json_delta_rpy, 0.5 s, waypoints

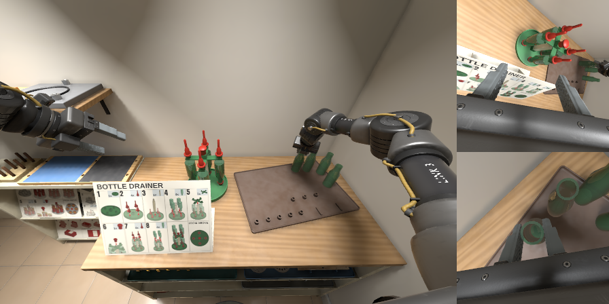R 714 -508 162, 40 -30 -87, -61 -79 -1, 30. L 538 267 442, 45 -42 -78, -1 -88 47, 76. Base. Head -9 40. Camera 135 -13 711, 75 -12 -65, -15 -99 0

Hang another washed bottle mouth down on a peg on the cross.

{"right": {"position": {"x": -25.0, "y": 55.2, "z": 123.4}, "rotation": {"roll": 22.8, "pitch": -0.1, "yaw": 0.0}, "grip": 0.00}, "left": {"position": {"x": 7.2, "y": -140.5, "z": 8.8}, "rotation": {"roll": -29.3, "pitch": -5.5, "yaw": 5.9}}}
